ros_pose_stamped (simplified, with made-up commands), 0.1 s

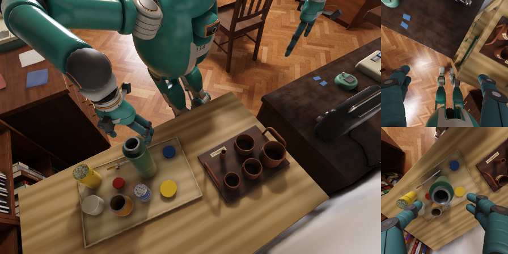R 278 -559 276, 1 0 -100, 88 48 1, 85, tips 0 -52 145, 12 50 147, -12 50 147. L 490 81 292, 0 -1 -100, 0 -100 1, 126, tips 0 75 145, 12 -74 147, -12 -74 147. Base. Camera 588 -661 742, -35 41 -84, 79 61 -3
right_pose: {position: {x: 0.2783, y: -0.5589, z: 0.2761}, orientation: {x: 0.510, y: 0.860, z: 0.004, w: 0.002}}
right_gripper: {position: 0.0850}
right_thumb: {thumb_x: 0.0000, thumb_y: -0.0517, thumb_z: 0.1454}
right_index: {index_x: 0.0115, index_y: 0.0503, index_z: 0.1469}
right_middle: {middle_x: -0.0115, middle_y: 0.0503, middle_z: 0.1469}
left_pose: {position: {x: 0.4903, y: 0.0810, z: 0.2919}, orientation: {x: 1.000, y: 0.001, z: 0.000, w: 0.003}}
left_gripper: {position: 0.1261}
left_thumb: {thumb_x: 0.0000, thumb_y: 0.0751, thumb_z: 0.1454}
left_index: {index_x: 0.0115, index_y: -0.0741, index_z: 0.1465}
left_middle: {middle_x: -0.0115, middle_y: -0.0741, middle_z: 0.1465}
base: {forward: 0.0000, left: 0.0000, turn_left: 0.000}

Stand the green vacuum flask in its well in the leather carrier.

right_pose: {position: {x: 0.2727, y: -0.5631, z: 0.2715}, orientation: {x: 0.472, y: 0.882, z: 0.004, w: 0.001}}
right_gripper: {position: 0.0855}
right_thumb: {thumb_x: 0.0000, thumb_y: -0.0520, thumb_z: 0.1454}
right_index: {index_x: 0.0115, index_y: 0.0506, index_z: 0.1468}
right_middle: {middle_x: -0.0115, middle_y: 0.0506, middle_z: 0.1468}
base: {forward: -0.0001, left: -0.0001, turn_left: 0.000}
